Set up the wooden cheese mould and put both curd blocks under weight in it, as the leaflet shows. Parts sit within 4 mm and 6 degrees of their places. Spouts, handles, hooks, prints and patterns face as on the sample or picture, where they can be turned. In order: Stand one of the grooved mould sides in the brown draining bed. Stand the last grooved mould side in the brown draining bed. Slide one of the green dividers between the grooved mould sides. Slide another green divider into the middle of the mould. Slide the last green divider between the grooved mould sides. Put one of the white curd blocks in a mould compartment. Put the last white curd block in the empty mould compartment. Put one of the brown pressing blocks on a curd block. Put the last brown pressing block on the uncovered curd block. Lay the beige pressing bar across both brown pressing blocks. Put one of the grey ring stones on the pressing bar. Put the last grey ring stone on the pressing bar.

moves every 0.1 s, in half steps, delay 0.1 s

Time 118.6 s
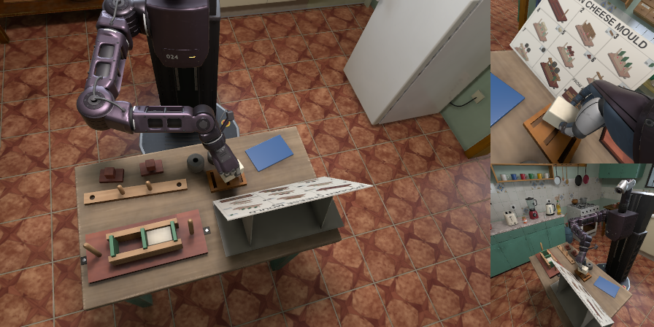C562 R513722358514599509554500416019t513517604i513561605m505538553r491536548l482535543e427678376

R410474424500512500500
R408474424500514500500
R410476426500514502500
R410478426500514502500
R408476426500514500500
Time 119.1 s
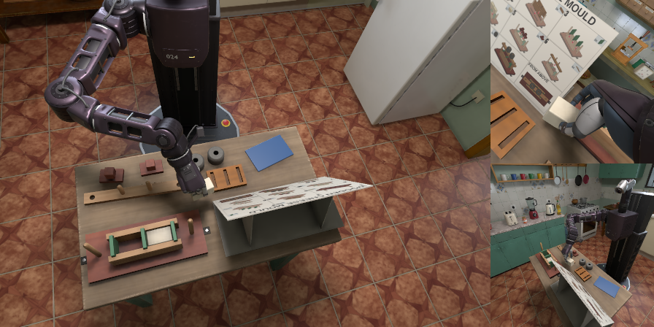C562 R491717340515598508545500411019t513517604i513561605m505538553r491536548l482535543e410674378

R410476426500514500500
R410478426500512500500
R410482426500512502500
R409484426500512500500
R408486426500512500500
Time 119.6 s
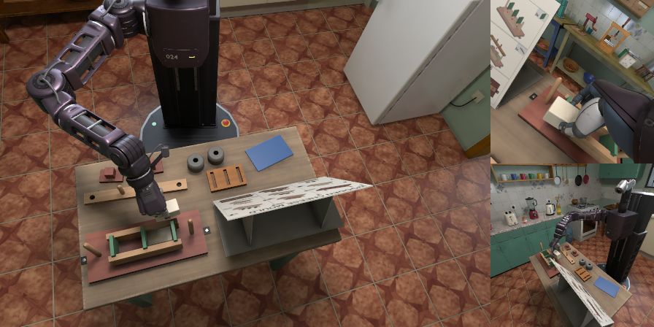C562 R468712321516598507535501406019t513517604i513561605m505538553r491536548l482535543e400671382

R411488429500510500500
R420496436498508502500
R433502446498508502500
R453512463
R473514478
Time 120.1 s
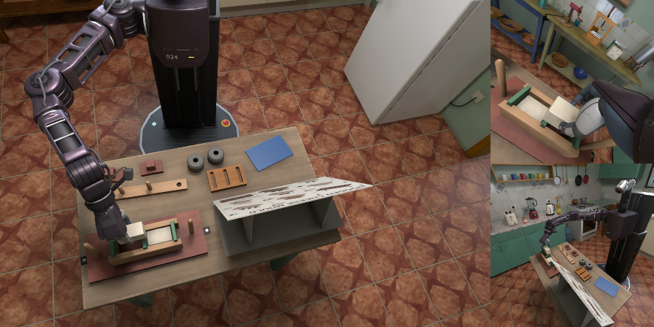C562 R449711305517598506528501404019t513517604i513561605m505538553r491536548l482535543e399672382

R491510491
hold
R502498502
hold
hold
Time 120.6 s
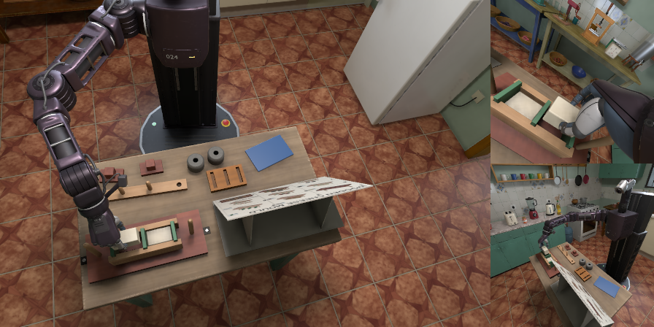C562 R446713303516599505528501404019t513517604i513561605m505538553r491536548l482535543e400673382

hold
hold
R504496503
hold
hold
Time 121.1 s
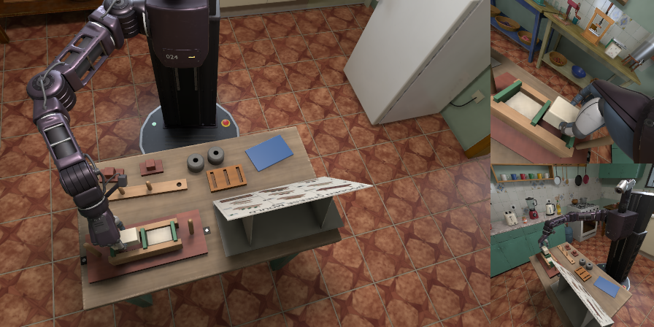C562 R446713303516599505528501404019t513517604i513561605m505538553r491536548l482535543e400673382

hold
R502504502500502500500
R501512504498502498500
R501518504
R500518502
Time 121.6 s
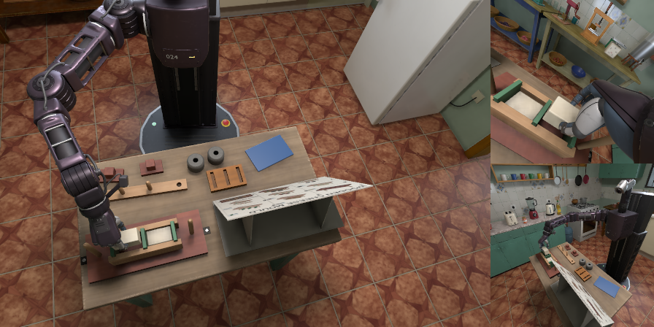C562 R446715303517598505527500404019t513517604i513561605m505538553r491536548l482535543e399673382

R500520502
R502522502
R502526502
R502528502
R502526502
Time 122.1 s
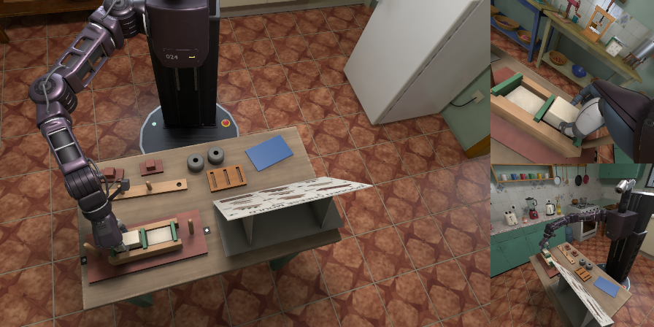C562 R446721303517598505527500404019t513517604i513561605m505538553r491536548l482535543e399676382

R502518502
R502512502
R502508502
hold
hold
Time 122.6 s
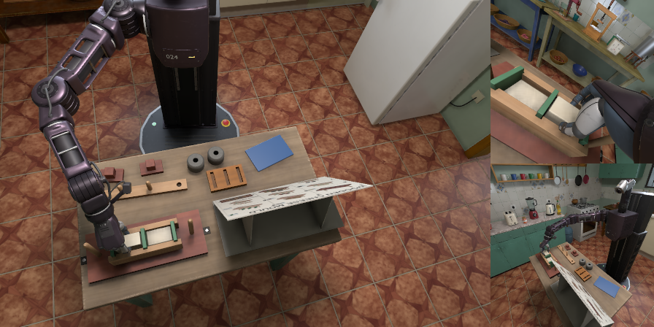C562 R446725303517598505527500404019t513517604i513561605m505538553r491536548l482535543e399679382

hold
Rt501504500i500496500
Rt500499500i500499500
Rt500498500i500502500
Rt500496500i501504500
Rt500489500i500510500m500499502r500500501l500500501
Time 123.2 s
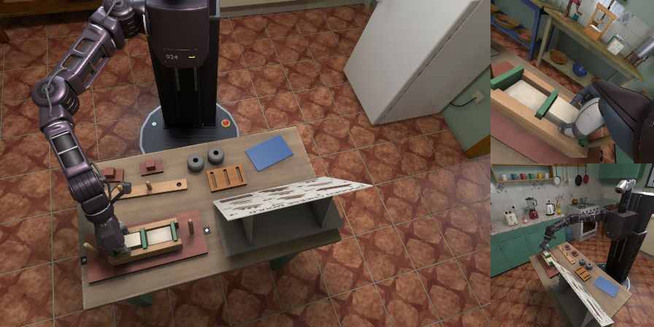C562 R446725303517598505527500404022t513516604i513563605m505538553r491536548l482535543e399679382

R502496502t500489500i500510500m500500505r500499504l500499503
R502490502i499507500m500500505r500499503
R502484502m500500505r500498503l501498504
R502478502m500499504r500498503l500500503
R502476502m500499503
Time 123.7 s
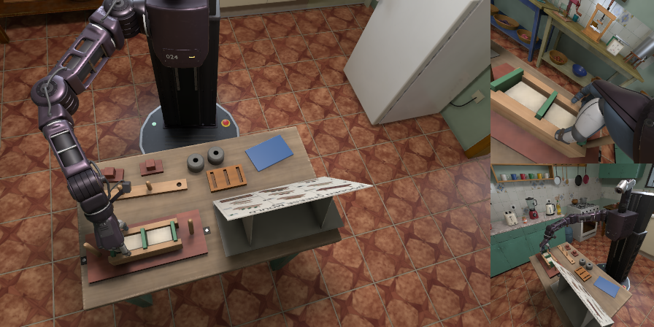C562 R446723303517598505527500404038t513505604i513574605m505537559r492534551l482533547e399678382

R502482502t499500500m500500502r500500502l500500501
Rl501499502
Rr500500501l501500501
Rr500500501l501500501
hold
Ri500501500m500500501r500501501
Rt500497500i502505500m499500510
Rt500491500i504510500m499508527
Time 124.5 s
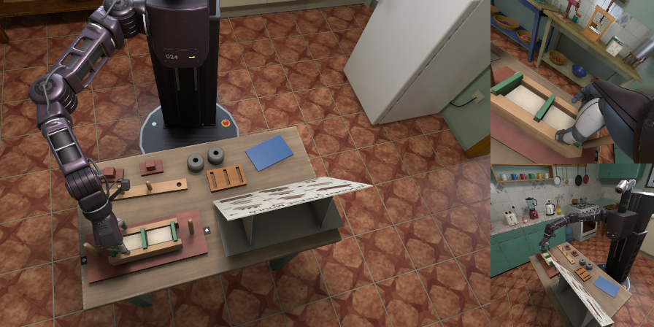C562 R446721303517598505527500404038t512504604i513574606m505537562r492533555l482533550e399677382

Rt500487499i505510500m499532539
Rt501489499i506510499m501550531
Rm501539515
Ri502503499m501524502
Rt500499500m500510500
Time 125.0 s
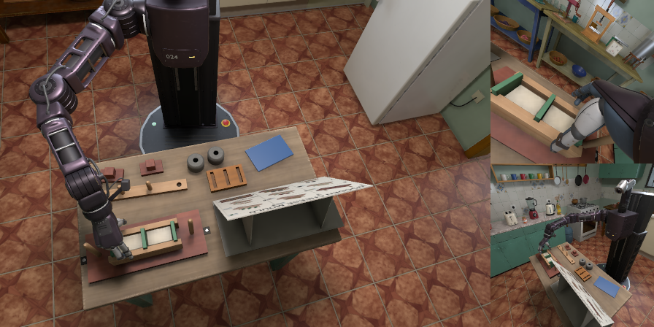C562 R446721303517598505527500404081t513490603i520588605m505580606r492534555l482533550e399677382

hold
Rt500505501i500495500m500494499
R496488512500502500500t500513501i500488500m500488499
R490480525t500513501i500489500m500489500
R476482555500504500500m500489500
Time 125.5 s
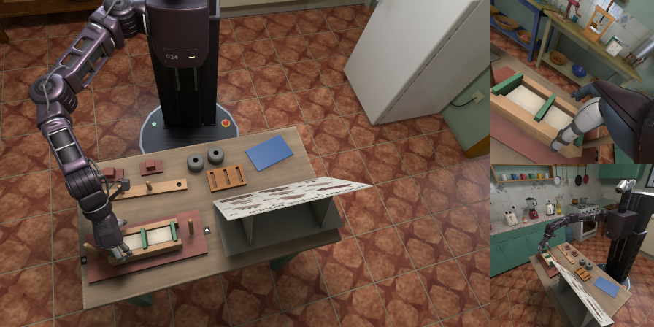C562 R446720304518598505527500404076t513494604i520582607m505582605r492534555l482533550e398676383

R464492584500506498500t500505499i500498499m500495500
R454500607503510496500t500504498i500496500m500496500
R451506614503510494500t499500500i500495500m500497500
R451512618503512494500t500502500i500498500m500499500
R451516618503512494500t500506500i500497500m500497500
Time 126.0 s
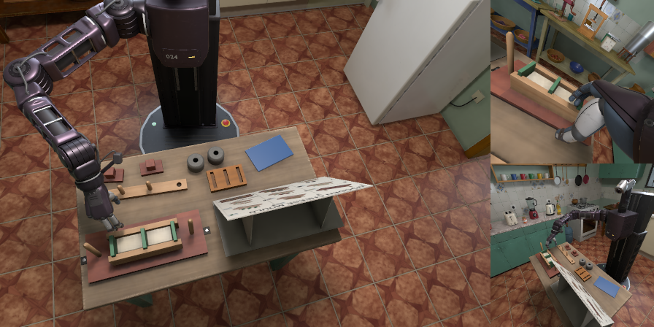C562 R438719323520598504521500402054t513506605i520572605m505572605r492534555l482533550e379675395

R451518616503512494500t500502500i500501500m501500500
R451522614503510494500
R454530609503510496500m500501500
R460538597503508496500
R472540571
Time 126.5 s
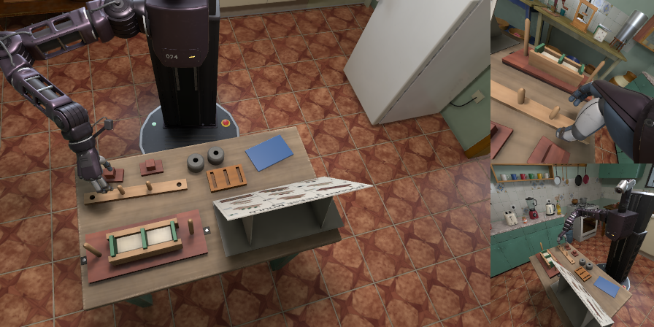C562 R427723348524597502512500401051t513508605i520571605m506571605r492534555l482533550e362676417

R484538540500502498500
R494524515
R499512506
hold
hold
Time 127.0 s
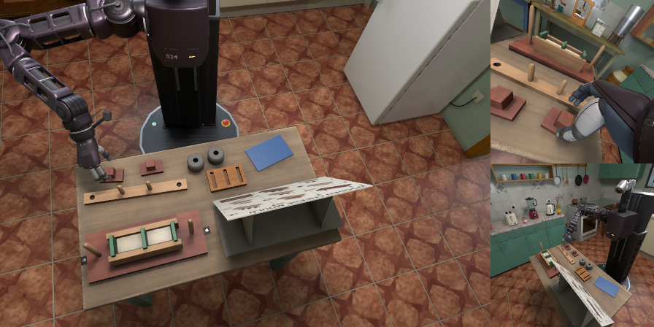C562 R421731360526597502509500400052t513507605i520572605m505571605r492534555l482533550e358676427

hold
hold
hold
R500500498
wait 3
R502516500500502500500t500511500i500489500m500489500
R502532500t500504500i500498500m500498500
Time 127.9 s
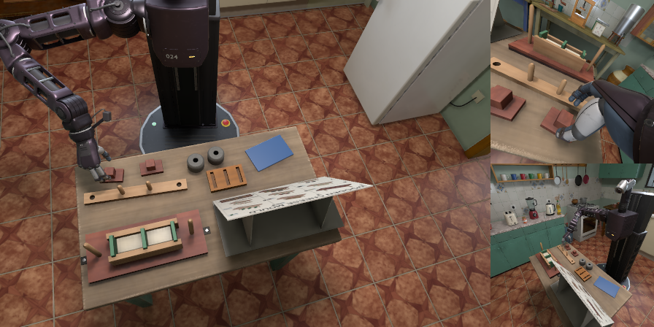C562 R421731360526597502509500400052t513507605i520572605m505571605r492534555l482533550e358676427

R502538500i500497500m500497500
R502534500t500504500i500495500m500495500
R502520500t500504500i500495500m500495500
R502510500t500504500i500495500m500495500
Rt500504499m500498499
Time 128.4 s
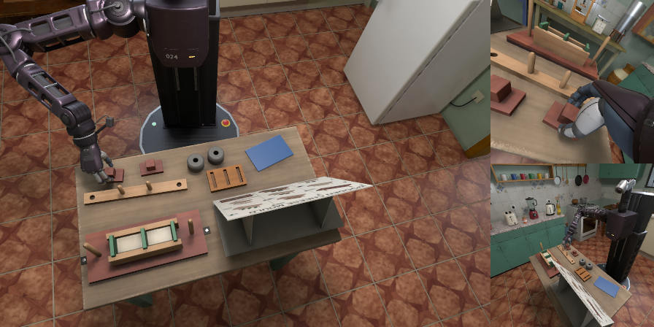C562 R421738360526597502508500400035t513515605i520563605m505562605r492534555l482533550e359679425

Rt501511498i500494499m500495499r500500498l500500498
Rt500501500i500499500m500500501r500499500l500499500
Rt501505501i498497501m498496501r500500501
Rt501508500i498497500r500500501l500500501
Rt501508500i498497500m498495500
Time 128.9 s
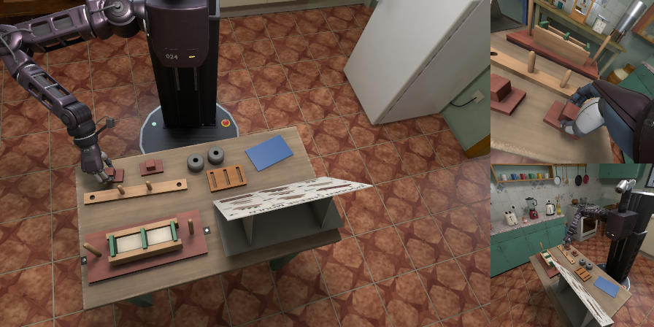C562 R421739359526597502508500400026t513520605i519559606m505559606r492533555l482532550e359679425

Rt501510499i498495500m499495500
Rt501511498m499494499
Rt500510498
Rt500508498i500495499
Rt500507498
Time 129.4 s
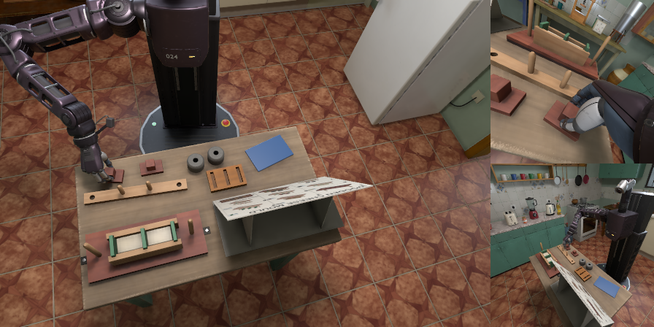C562 R421738359526597502508500400023t513523606i517558607m502558607r492534555l482533550e359679425

Rt499506498
hold
hold
hold
R502488500
R502472500
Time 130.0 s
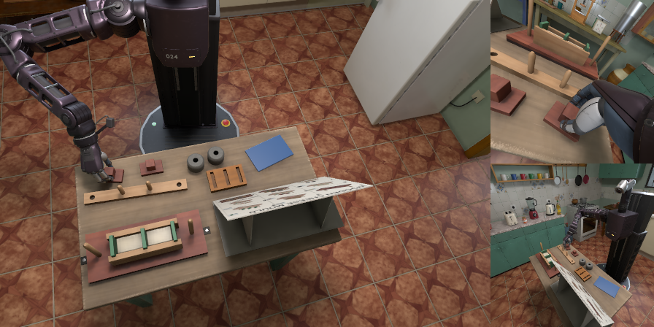C562 R421738359526597502508500400023t513521605i517557606m502557607r492534555l482533550e359679425

R505448497500498502500
R507430491500494502500
R516414472498492502500e502476484
R523410453498490500500e513476464
R535422428498488502500
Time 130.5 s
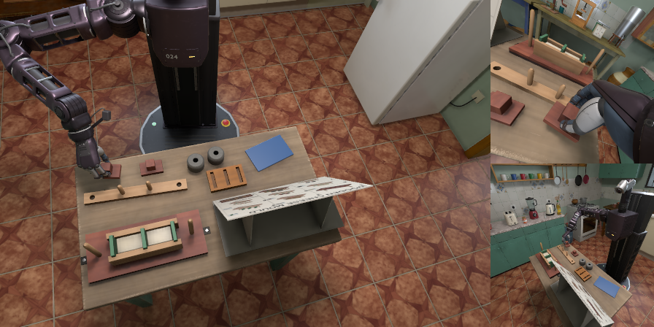C562 R422726357525597502511499401023t512521605i517557606m502557607r492534555l482533550e359675425

R543442413498488502500
R548466402496488501500
R549482398496488499500
R549494396494486501500
R550500394494486501500
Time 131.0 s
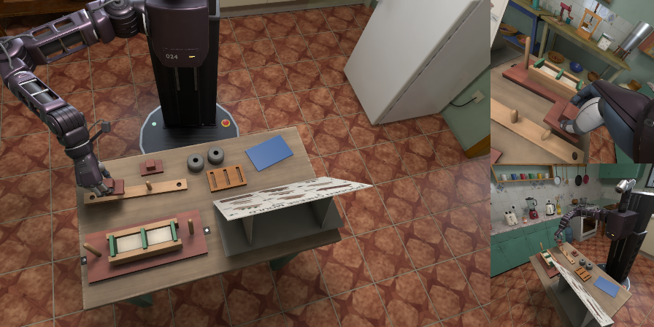C562 R432713337524597503521498402023t512521605i517557606m502557607r492534555l482533550e369673406

R549506396496488501500
R547506400496490501500e583502429
R543506409496492501500
R535504424496494501500
R526502445
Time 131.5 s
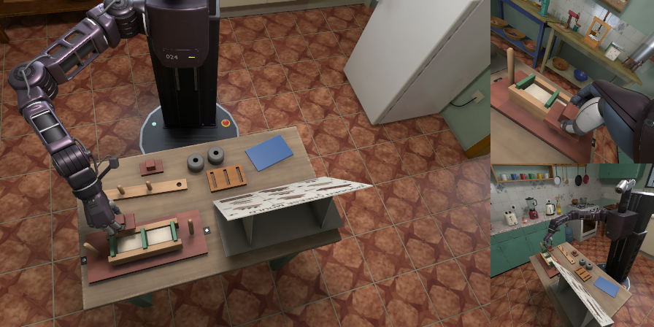C562 R443714312523597503531496405023t512521605i517557606m502557607r492534555l482533550e388674388

R517502464
R509502481498500500500
hold
R502500500498500500500
hold
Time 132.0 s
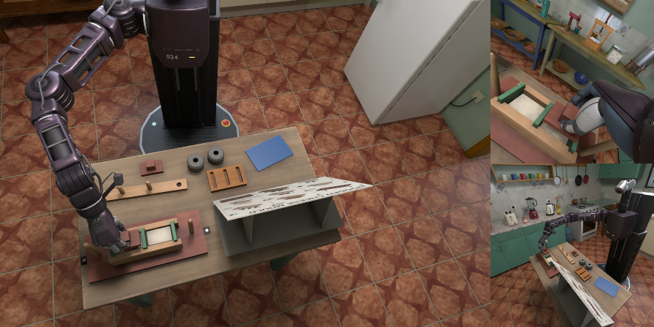C562 R447715303523597503532495406023t512521605i517557606m502557607r492534555l482533550e397675383

hold
R499506504498502500500
R499512506496502499500
R499512506496502499500
R501508504
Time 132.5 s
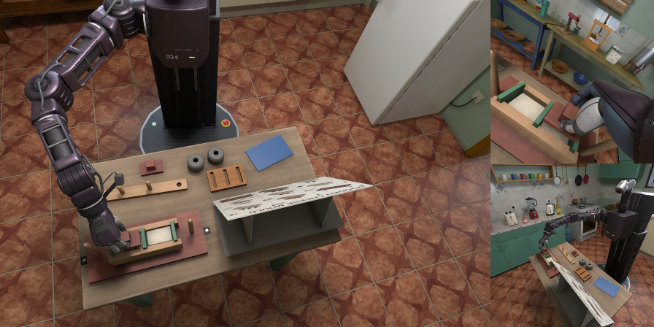C562 R447716303524597501532494405023t512521605i517557606m502557607r492534555l482533550e396676384

R504504503
R506502503
R502506502501500496500
R498510500501500490500
R496514499
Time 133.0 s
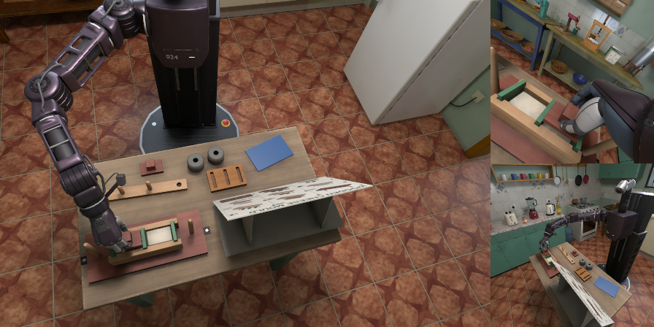C562 R447718304524597500531492405023t512521605i517557606m502557607r492534555l482533550e396677384

R498512502
R501506506
R501504506502500500500
R502506502506500501500
R502508498510500501500
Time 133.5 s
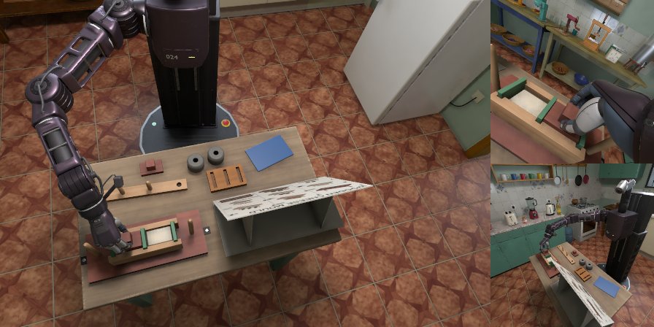C562 R447721304528596501531492405023t512521605i517557606m502557607r492534555l482533550e395679385

R505510497510500503500
R503510496508500503500
hold
hold
hold
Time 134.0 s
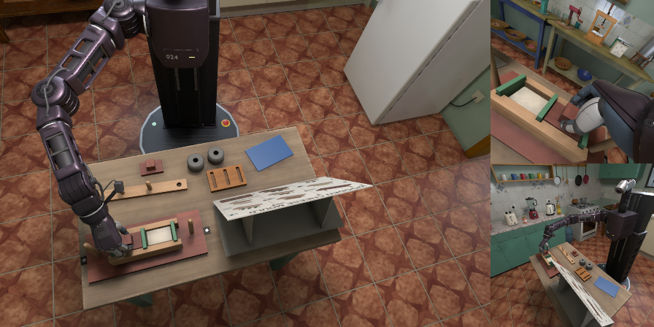C562 R447723303527596507531499405023t512521605i517557606m502556607r492534555l482533550e399680383

R502500502
hold
R501500504
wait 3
R502500502t500504499i500497499m500497499
Rt500501500i500499500m500499500
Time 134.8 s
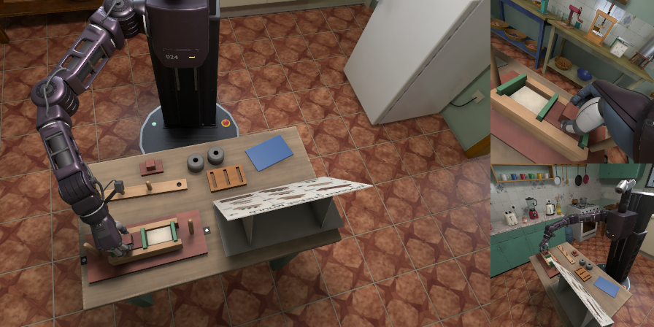C562 R447723304527596507531499405023t512521605i517557606m502557607r492534555l482533550e399680383

Rt500499500i500501500m500501500
Rt500497500i500504500m500504500
R502498502t500495500i499506500m499505500
R502494502t500486499i500515499m501515499
R502480502t500488499i502512499m502513499
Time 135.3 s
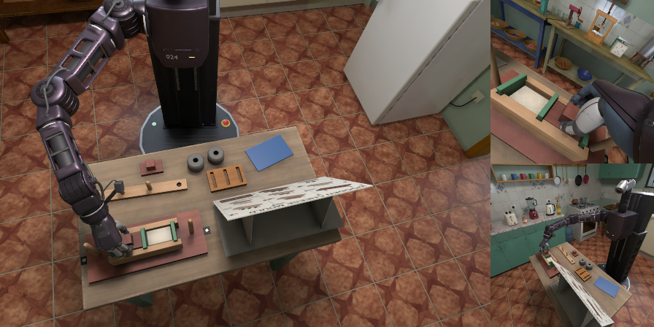C562 R447723304527596507531499405030t512518605i517561606m501560607r492534555l482533550e399680383

R501464506t500492499i503507499m503508499
R504450531501500496500
R503446561503500492500t501500500m502500500
R505462596506502489500i501500500
R506484614506502487500
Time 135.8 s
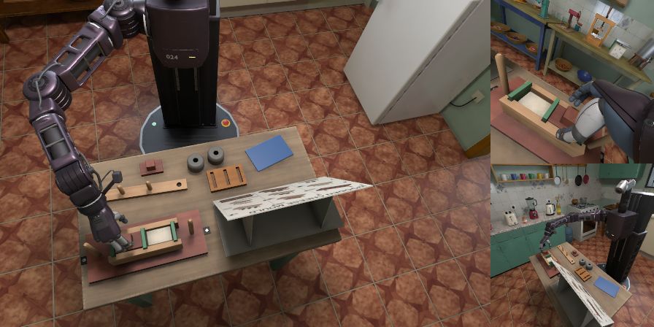C562 R447715309529595508531499405053t512506604i519572605m504572606r492534555l482533550e393676385

R508502624507502483500
R508510626507502481500
R508516626509502481500e429506571
R508522626509502479500
R508530626509502479500
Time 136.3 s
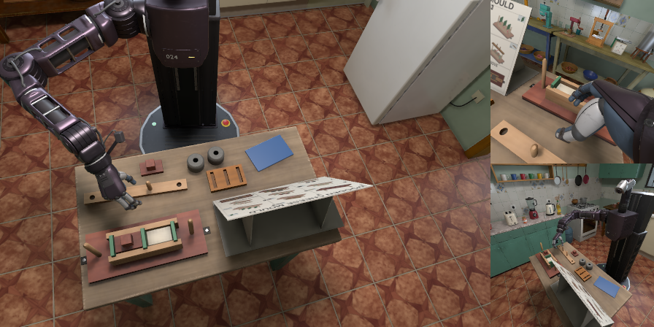C562 R449715337541590511528499404052t513507604i520572605m505572606r492534555l482533550e374677400

R509538622507502481500
R508550610506502485500
R507560592506502487500
R505560561505502491500
R503550533503500492500
